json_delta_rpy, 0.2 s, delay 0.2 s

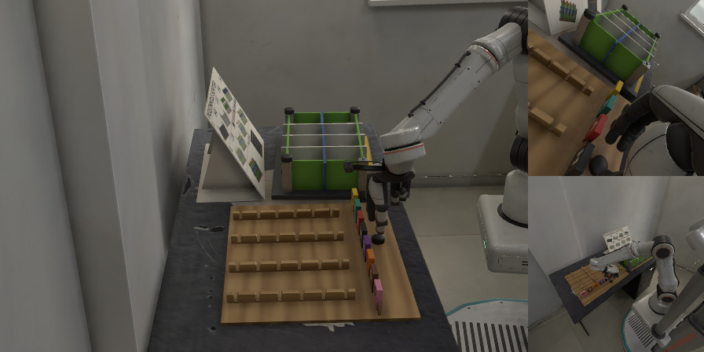R 459 211 69, 0 -1 -100, 16 -99 1, 38, tips 21 37 177, 34 96 178, 9 96 177, -14 57 94, -30 56 84. Base. Camera 462 1778 941, 16 -89 -43, -99 -16 -3

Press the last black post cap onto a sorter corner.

{"arm": {"position": {"x": 0.1, "y": 0.3, "z": -13.1}, "grip": 0.22, "thumb": {"thumb_x": 0.1, "thumb_y": 5.2, "thumb_z": 0.4}, "index": {"index_x": 0.0, "index_y": -6.5, "index_z": -0.1}, "middle": {"middle_x": 0.0, "middle_y": -4.1, "middle_z": 0.0}}}
